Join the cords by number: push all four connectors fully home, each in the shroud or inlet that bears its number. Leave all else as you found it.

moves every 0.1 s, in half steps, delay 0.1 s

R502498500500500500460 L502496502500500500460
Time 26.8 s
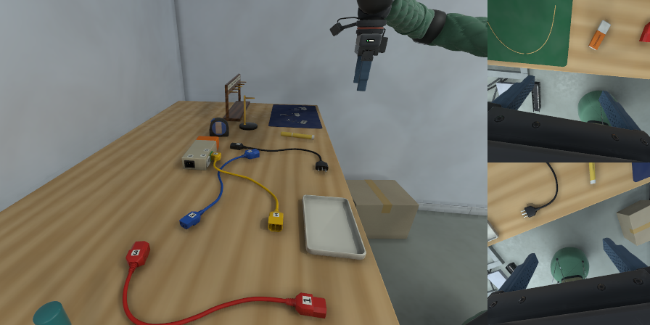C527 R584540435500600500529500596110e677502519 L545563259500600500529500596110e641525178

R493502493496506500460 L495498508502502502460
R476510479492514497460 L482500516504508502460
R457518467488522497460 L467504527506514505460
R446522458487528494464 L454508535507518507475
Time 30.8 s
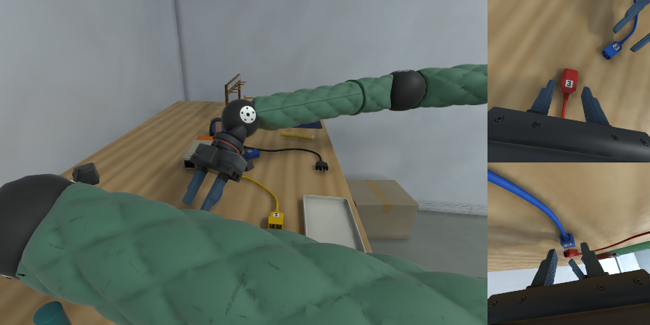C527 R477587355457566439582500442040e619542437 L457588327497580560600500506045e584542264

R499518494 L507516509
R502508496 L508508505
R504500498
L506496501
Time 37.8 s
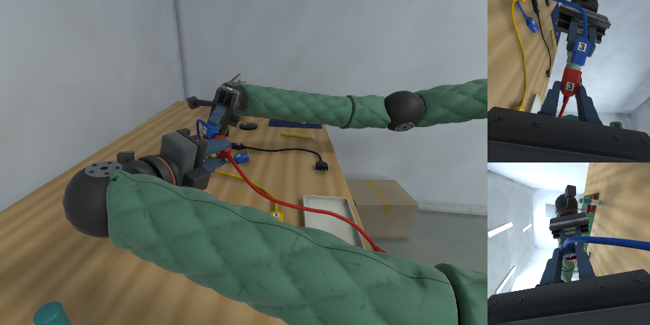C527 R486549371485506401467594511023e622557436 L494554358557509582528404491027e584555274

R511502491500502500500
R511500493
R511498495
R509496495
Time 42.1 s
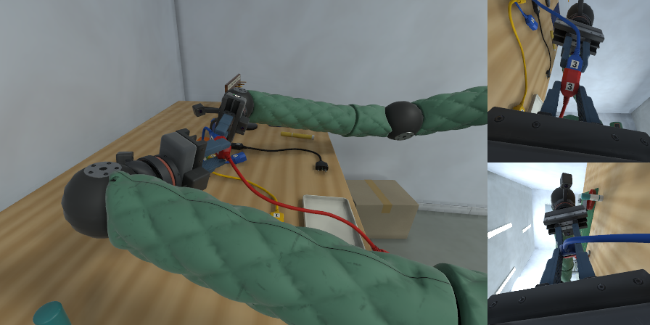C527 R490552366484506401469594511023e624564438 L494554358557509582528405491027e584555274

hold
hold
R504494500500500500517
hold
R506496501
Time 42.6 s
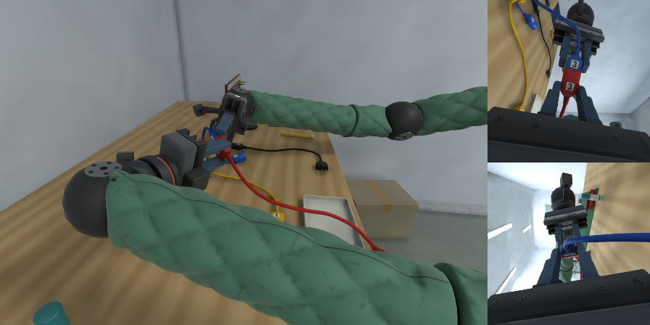C527 R490552366484506401469594511040e624564438 L494554358557510582528404492027e584555275

hold
R503496506502500500500
R501492512508500501500
R504492521514500502500 L504496500499500506500
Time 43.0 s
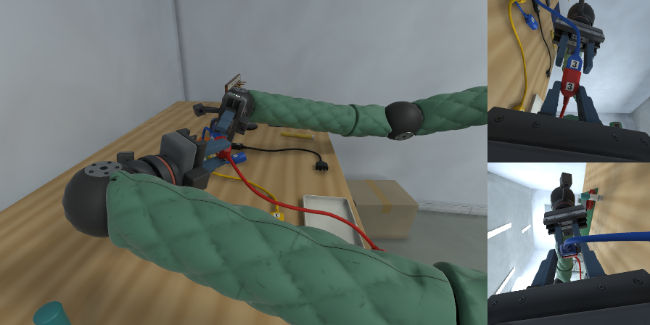C527 R490552367484509402469594513040e624563439 L494554358557510582528404492027e584555275

R509492531518500500500 L502500498496500514500
R510494537521500496500 L498506498494500521500
R510492541523500496500 L496510496491498529500
R508494533525500497500 L494512495488498533500
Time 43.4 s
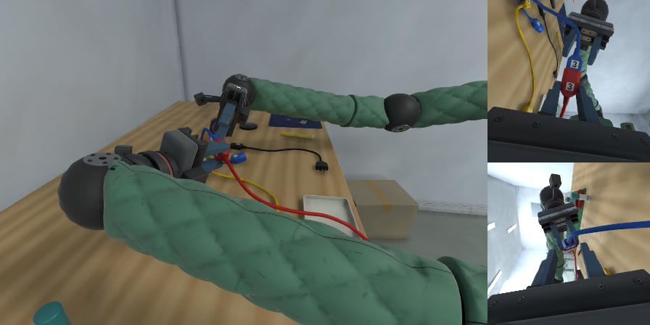C527 R491551373484521404470592525040e624559443 L493555358555519581539408495027e584553274

R508494523527500497500 L491512493486498535500
R507496513525500497500 L492512497486498535500
R505496509525500497500 L491512495486498535500
R504496504525500497500 L491512495488500535500
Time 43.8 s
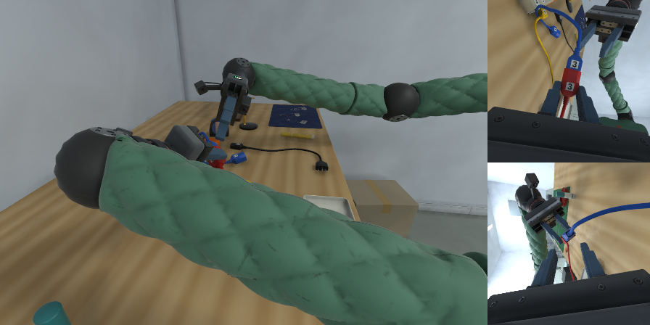C527 R491551378485541410473586544040e624550448 L490559356545542579564423504027e584550268

R504494504525500497500 L491512495488500535500e496480504
R506496505525502495500 L489512495488498535500
R506494505525502497500e483450470 L487510494488498535500
R506496505525500497500 L489510495490500535500
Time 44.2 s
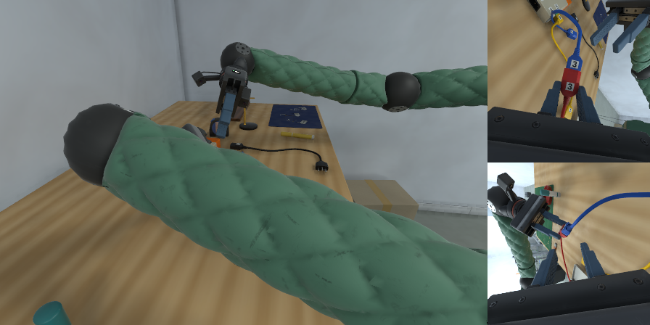C527 R492551378486557419476577559040e622542448 L487563355532559574582443510027e585547262

R503494506525500497500 L487510494490500535500
R504496504525500497500 L487512492490500535500
R505494507525500497500 L487510492490500535500
R508494505525500497500 L485510492490500535500
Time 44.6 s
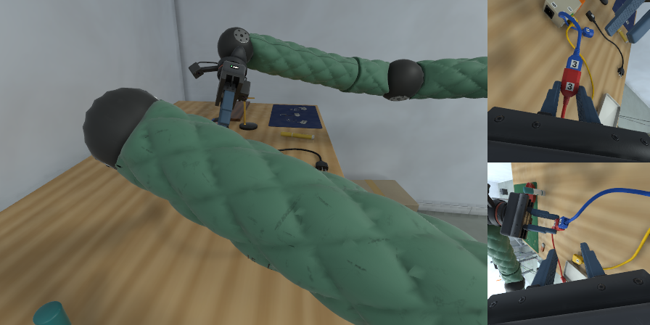C527 R492551379488572431477566572040e621534445 L483566353515570570594467513027e586547255

R505494507525500497500 L483512492490502535500
R505494507525500495500 L483512492490504535500
R505494507525500495500 L483514492490506535500e500504502
R506494505525500497500 L479516488490508535500e497504506
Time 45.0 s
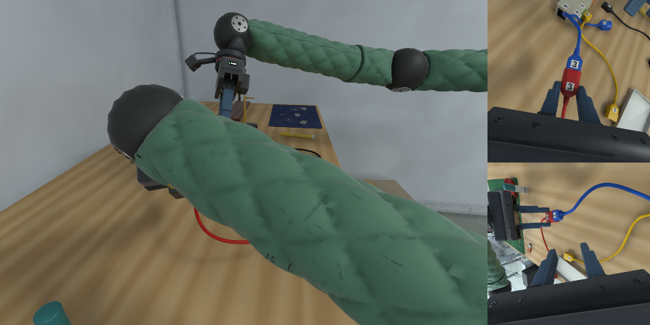C527 R492551380491582444479554582040e620528442 L479569351499576565599491512027e588547252

R507492509525500497500 L475518485491512531500e496502514
R507494509525500497500 L473526485487518525500e490500533
R507494507523500496500 L470532481482522516500e481496558
R506494505520500498500 L470536481479524504500
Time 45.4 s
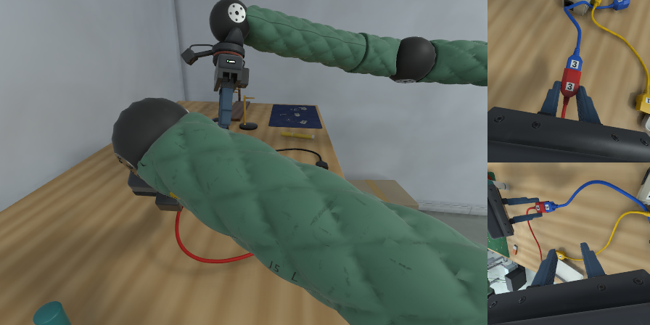C527 R492550381494592461481537591040e618520435 L472576347491581558599513498027e587546252

R508492505516500498500 L474536479477522491500
R508494505512500499500 L484534482480518484500
L490534485482514482500
R506496501 L499536490485510486500
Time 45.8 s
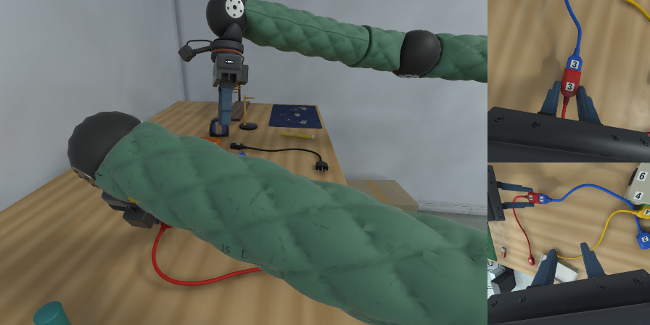C527 R492550382495595469481529594040e618517432 L467585343506588546599502483027e582541270

L504528496
L506520497498500500517
R506496499
R506496501 L506496503500500500500
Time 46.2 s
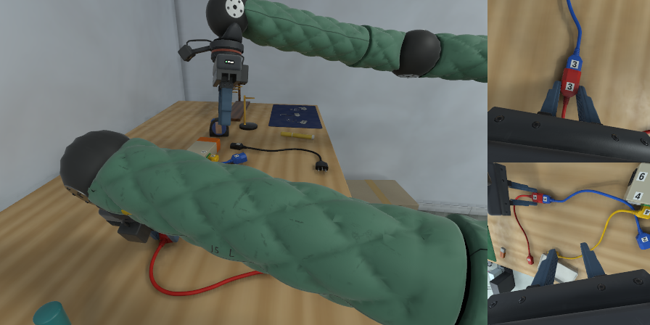C527 R492550382495595469481529594040e618517432 L467590342509590544598499481027e582542274

hold
hold
R506498501 L504496500
L504486496
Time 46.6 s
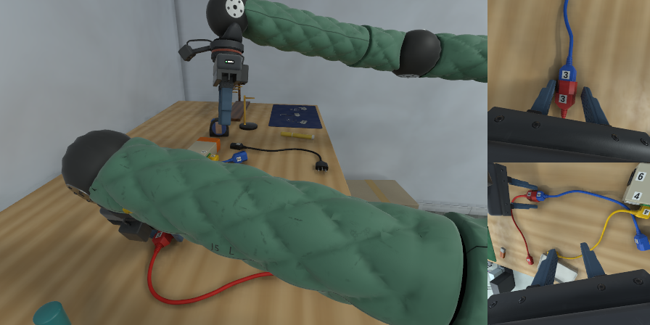C527 R492550382495595469481529594040e618517432 L467590342509590543598499481044e582542274

L505466494
L503450492
L503448490
L503462492
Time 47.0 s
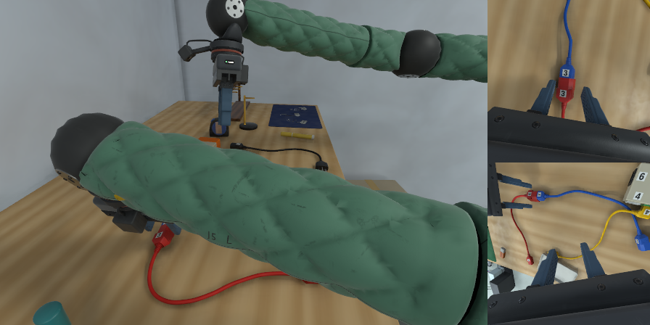C527 R492550382495595469481529594040e618517432 L466582340509590543598499481044e582539273

L502480496
hold
hold
L506496503
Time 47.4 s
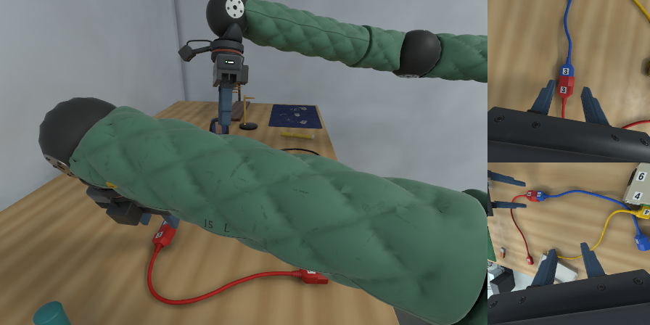C527 R492550382495595469481529594040e618517432 L466580340509590543598499481044e582538273

hold
hold
R508494501 L508494501
R508494501 L508492503
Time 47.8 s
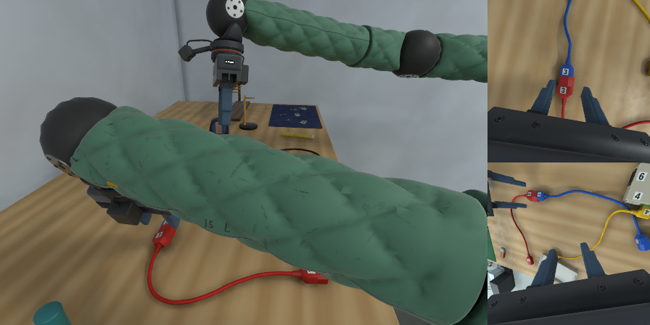C527 R492550382495595469481529594040e618517432 L466580340509590543598499481044e582538273

hold
hold
R506496503
hold
R507500509500502500500 L513494508498504502500
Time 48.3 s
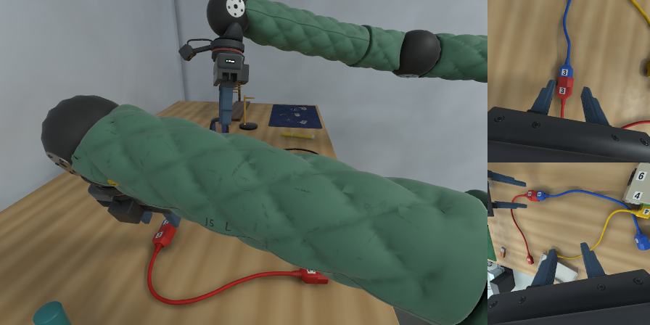C527 R492549382495595469481529594040e618517432 L466579340509590543598499481044e582538273

R508508523502506500500 L528490519494512503500
R509518543506510503500e500510504 L545486533487520505500e497490524
R511528560508514503500 L557482545483528506500
R512532574510518503500 L565478551483532508500
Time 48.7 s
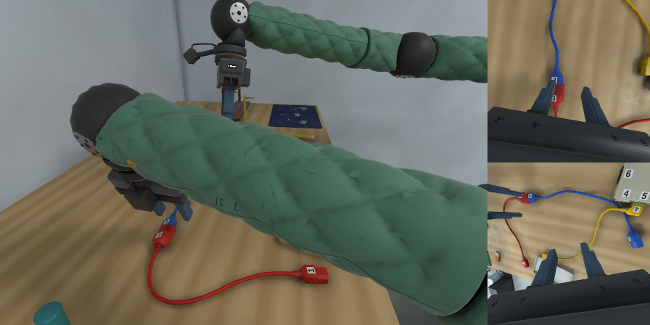C527 R493553388492596473486526596040e619518438 L473578345511593536596500470044e582537271

R510534574510518503500 L565482551483532508500
R510536574509518505500 L565482549481534508500
R512536574509520505500e508522533 L565480551481534506500
R512534576510520503500e511516527 L565480551481532506500
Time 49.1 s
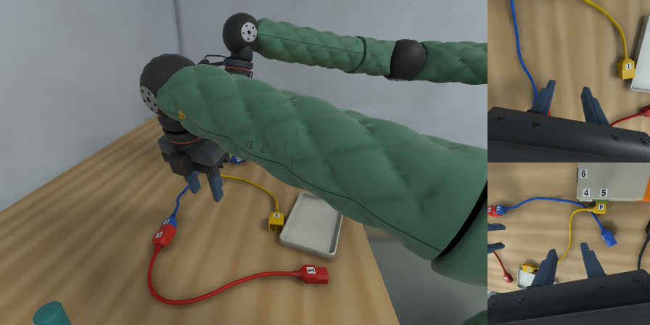C527 R495562406485597483501518598040e624523456 L488574357512598518584500445044e582534270

R512534576510518503500 L565480551481532508500
R512536574510518503500 L563480551483532506500e493488542
R512536574510518503500 L561480551481532506500e495484544
R510532574509518505500 L561480551481532508500e493486547
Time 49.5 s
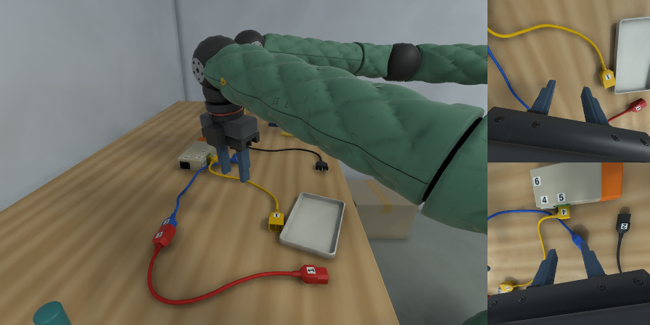C527 R497571423481598492514510598040e629526466 L501570368509600502568495427044e581530273

R512534576511518505500 L563482551481534508500e495488546
R512534576512520503500 L563480553481534506500e497484548
R512530570510518503500 L561478553483532506500
R513532566508516503500 L559480549483530506500
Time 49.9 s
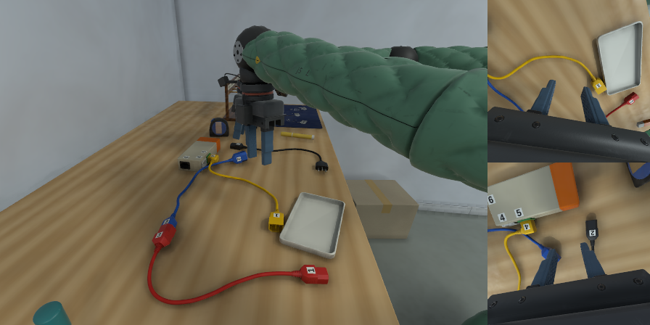C527 R499577437478598502527504596040e632528473 L513567378502599488551489414044e581526277

R510524553506512503500 L548482540485524506500e497480546
R506514537506510503500 L535488530489518505500e498478540
L517492512e499488526
Le498504522
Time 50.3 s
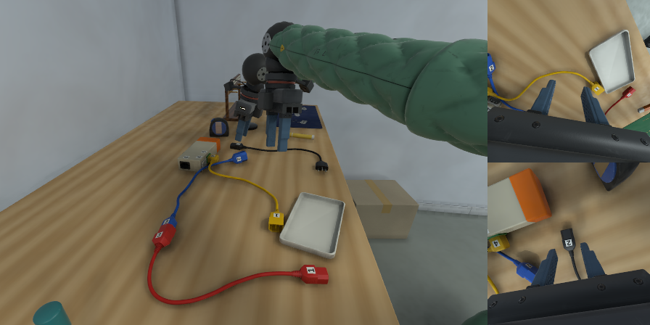C527 R500583447477597508535500594040e635530478 L522565386495598479537482409044e580520283

hold
L502498498
hold
R502496500
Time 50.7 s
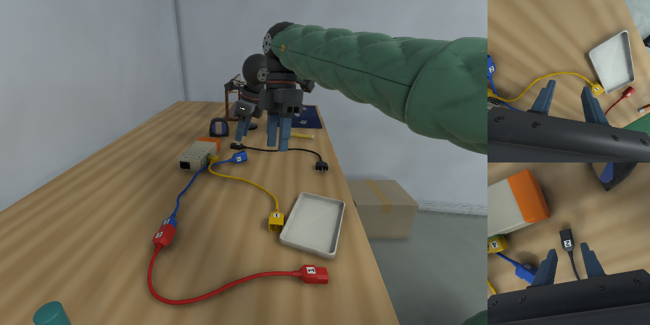C527 R500583447477597508535500594040e635530478 L522565386496598479537482409044e580520283

R502496498 L502496498
L500498496
hold
hold
hold
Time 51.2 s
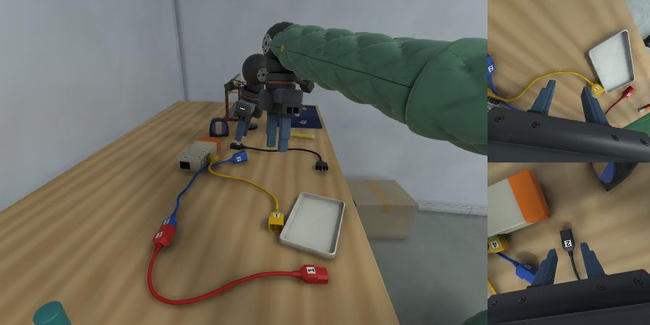C527 R500583447477597508535500594040e635530478 L521565385496598479537482409044e580520283

R500510500 L504496500
R498522500
R500528500
R500526500
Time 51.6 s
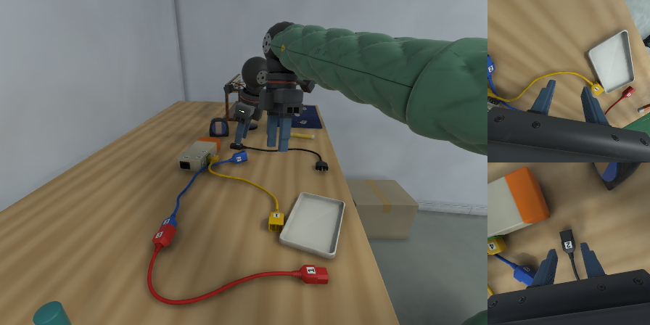C527 R499586447477597508535500594040e635532477 L522565385496598479537482409044e580520283

R500522500
R500514500
R500506500
R502500498
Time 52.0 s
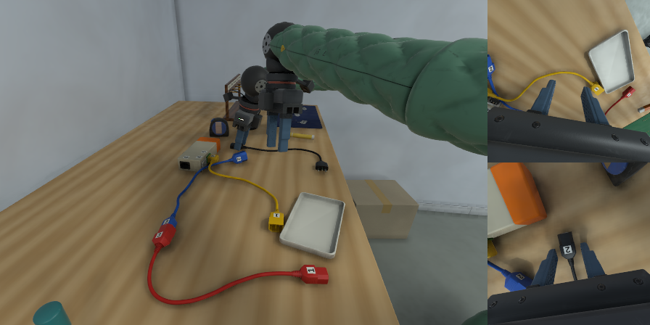C527 R499591447477597508535500594040e635534477 L522565385496598479537482409044e580520283

hold
R502496500500502500460
hold
hold
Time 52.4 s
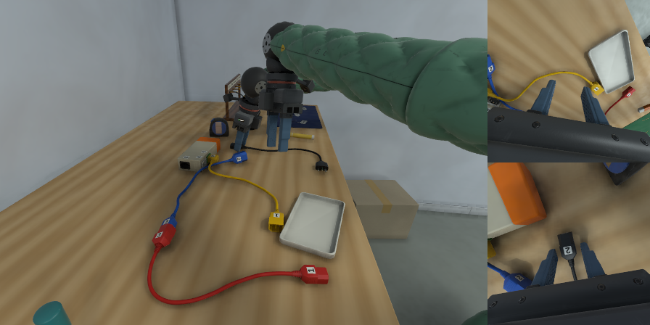C527 R499591447477597509535500594026e635534477 L522565385496598479537482409044e580520283

hold
hold
hold
R504470498502498502500
R506444499504496502500
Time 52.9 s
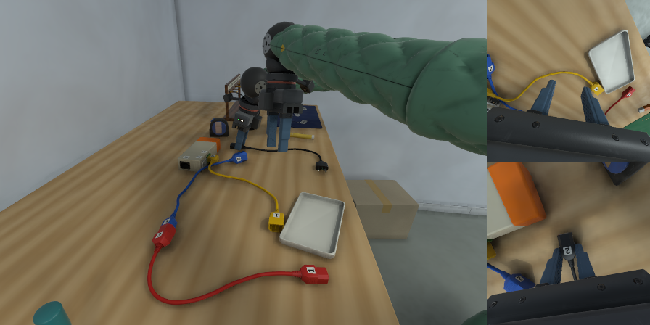C527 R499590447477597509535500594023e635533477 L521565385496598479537482409044e580520283

R510450499511486507500e500480500
R514472498519478512500
R514486500523474515500
R514488498523472515500
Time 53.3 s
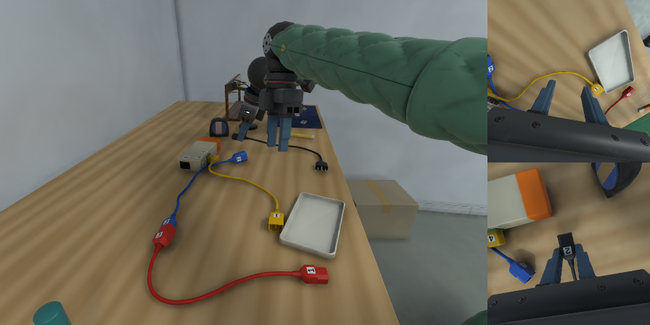C527 R501583447467593517522490597023e638528483 L522565385496598479537482409044e580520283

R514490498523472515500
R515490496523474515500
R515490496523474515500
R515492494525472515500
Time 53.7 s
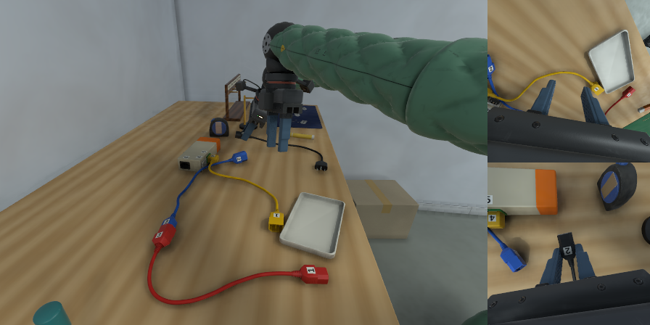C527 R504581446453585524504475597023e643527490 L522565385496598479537482409044e580520283

R515490496525472515500e512496515
R515490496523474515500 L500498500500500500493
R515488496523474515500 L495502509
R515492492523474515500 L488506521
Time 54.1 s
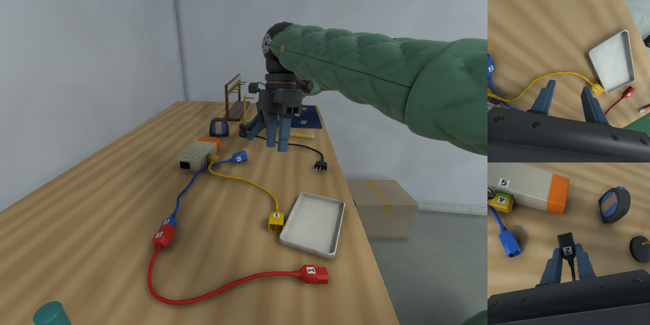C527 R506580445441576528490460591023e647525495 L521565386496598479537482409044e580520283

R515490494525474515500 L480512532
R515490492528476515500 L474516539
R515488492531482513500e500494500 L471518545
R517490490533486512500 L469520547500502502500
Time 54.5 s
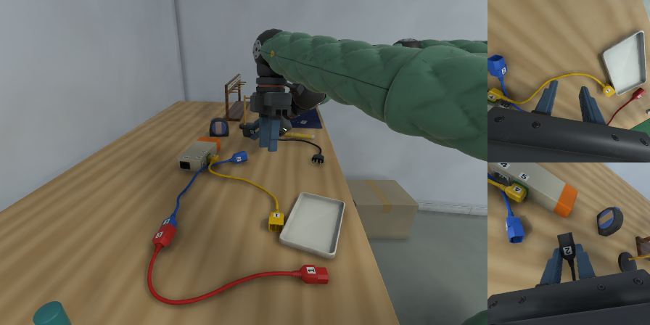C527 R509578444428563529480441578023e651524499 L516569393496598479537482409037e580521292

R517490488537490510500 L469520547
R518492486539494508500 L467522547
R516490486537496508500 L467522547
R517490488537496510500e479494475 L469522547
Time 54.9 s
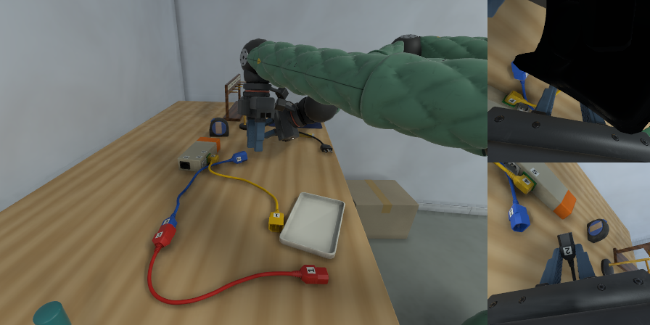C527 R512577441421546541480419555023e650520498 L508574405496598479536482409037e581523311

R518490486537494510500 L469520547
R518488484537496508500 L469518547
R518488484537496508500 L471518545
R516488484537496510500 L475518540
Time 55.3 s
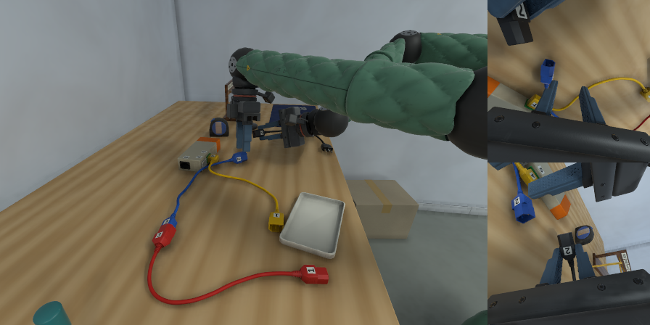C527 R516575438417528548485406529023e648517495 L500580416496598479536482409037e586525331

R513490487531496508500e481496476 L481512528502502504500
R511492487526498505500 L488508521
R507494491514498504500 L495502508
hold
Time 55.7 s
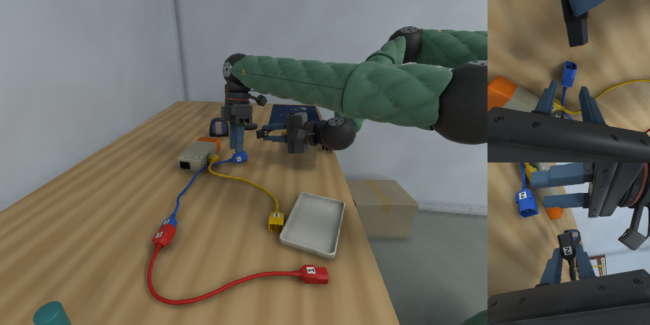C527 R518574436415516550489401511023e646514492 L497582422495598479536482408037e590526342

R502496500
hold
hold
hold
L503510492502498500500
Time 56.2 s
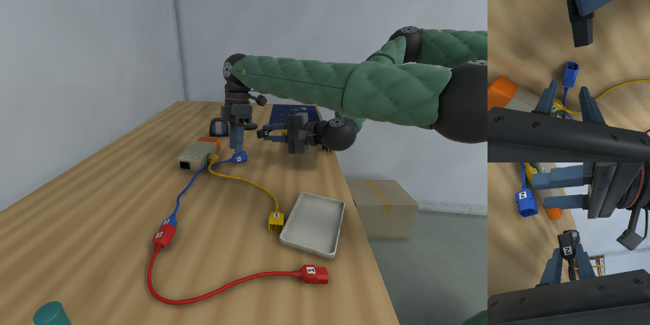C527 R518574437415516550489401511023e646514493 L497582422494598479536483408037e590526342

L501520490504496498500
L501526488e518520540
L503526490e516518536
Re491512491 L505520492e518518536
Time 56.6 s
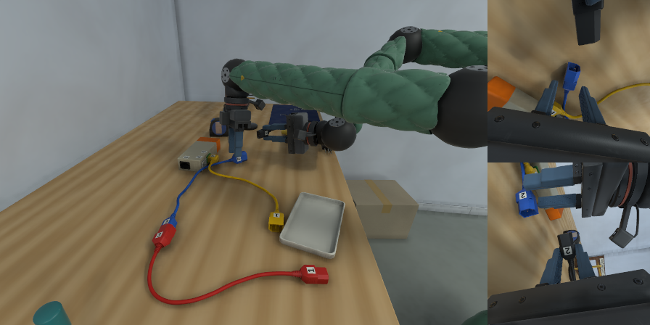C527 R518574436415516550489401511023e646515493 L496587421496598481537484409037e589528341

L505514492e518524540
L505504492e519518542
Le518520540
Re489508491 L506496497
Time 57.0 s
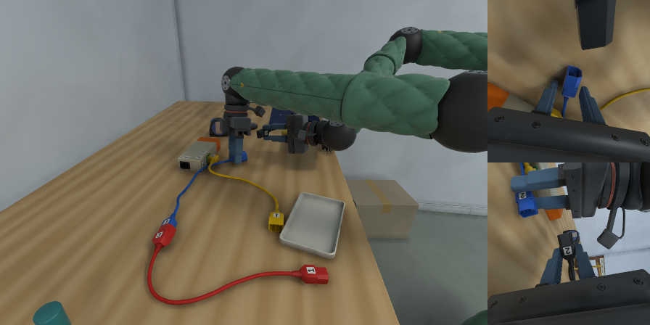C527 R518574437415515550489401511023e646515493 L496590420496598481537484409037e589529340

L504498496500500500463e521516547
Re489506491 Le519518542
L507502495
hold
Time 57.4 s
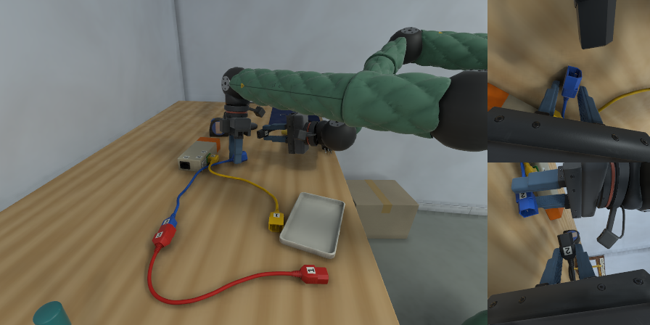C527 R518575437415516550489401512023e646515493 L496591420496598481537484409021e589529340

hold
hold
hold
L509488495502492502500e513502532
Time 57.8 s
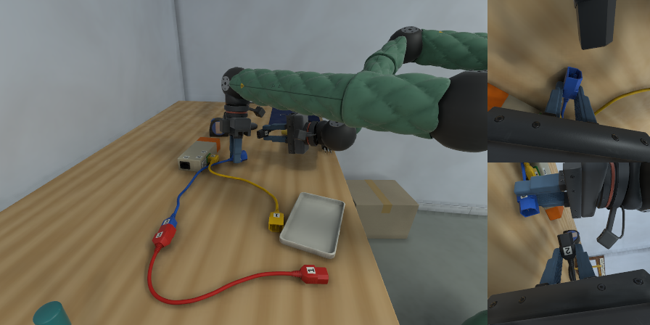C527 R518574436415516550489401511023e646514493 L496591420496598481537484409019e589529340

L513476495502484504500
L517464494499476506500
R502500496502500500500 L521462494499470506500
R493496491504500500500 L519456494499468506500
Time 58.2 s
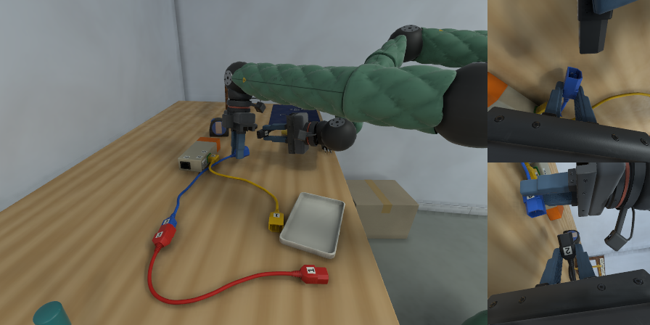C527 R518574436415515550489401511023e646513492 L498585420495598480553486416019e588525336

R486494480506500501500 L517456494500470504500
R483494476508500503500 L517462496500474504500
R484494478506500503500 L515470494498480504500
R491494487 L509482495498488502500
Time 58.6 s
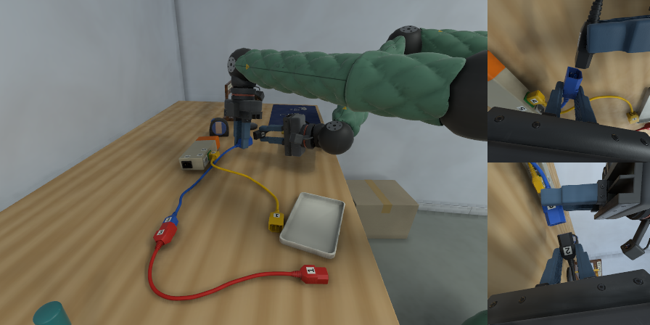C527 R515574433415512551490401507023e642514488 L501578419496598479568487428019e587521333

R499494494502500500500
hold
hold
L504496496
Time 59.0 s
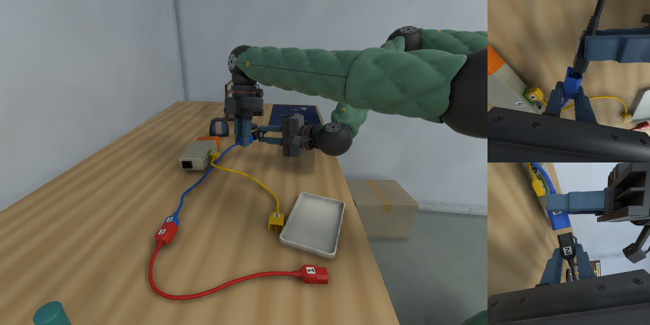C527 R514574432415512551490401506023e642514487 L501577419496598478569487429019e587521334

R500496496
hold
R500498496
hold
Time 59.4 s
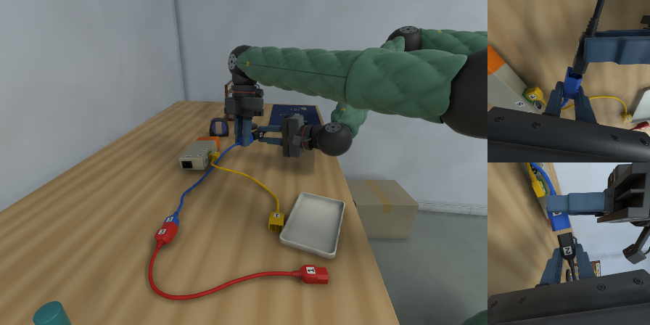C527 R514574432415512551490401506023e642514487 L501577419496598478569487429019e587521334

hold
hold
R498496498
R496498496500502498500
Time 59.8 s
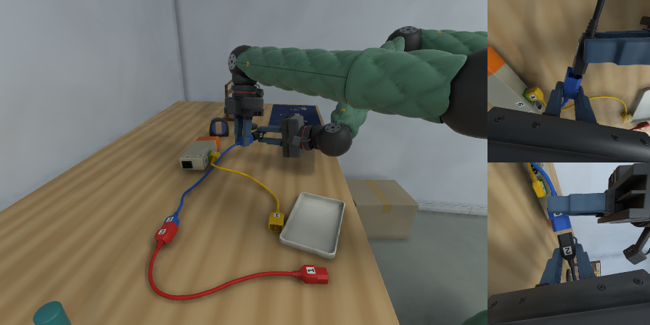C527 R514574432415512551490401506023e642514487 L501577419496598478569487429019e587521334

R495500493
R495498493
R495496493
R495496491
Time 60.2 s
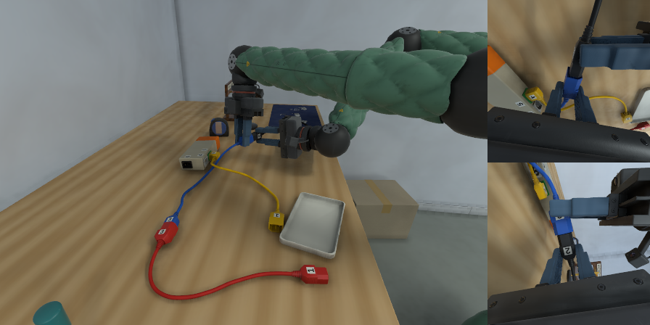C527 R512574431415513552489401506023e640515485 L501577419496598478569487429019e587521334

R497496492502500500500
R499496494e488506483
R499496494
L504496496
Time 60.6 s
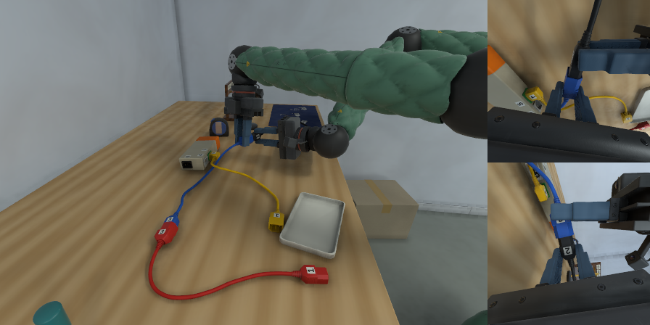C527 R511574430415512552489401506023e640514484 L501577419496598478569487429019e587521334

hold
hold
R497496494
R493496489
